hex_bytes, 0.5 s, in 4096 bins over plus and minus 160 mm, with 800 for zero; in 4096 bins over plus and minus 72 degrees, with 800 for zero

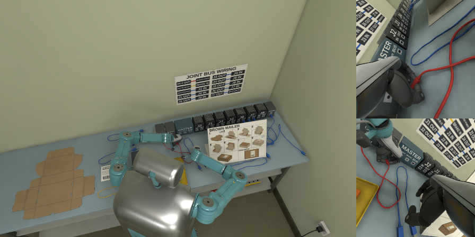R 55 1400 791, -1 100 0, 19 0 98, 17, tips 17 25 106, 17 69 107, 6 43 74. L -85 1492 957, -8 99 9, -75 0 -67, 5, tips 17 -32 106, 18 -60 108, 6 -44 74. Base. Camera 1492, -4 78 63, 100 5 0

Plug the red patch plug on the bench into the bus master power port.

800800800800800800D26800800800800800800800800800800800800800800800FFF80C7877C58158707B98017F97D4800800800
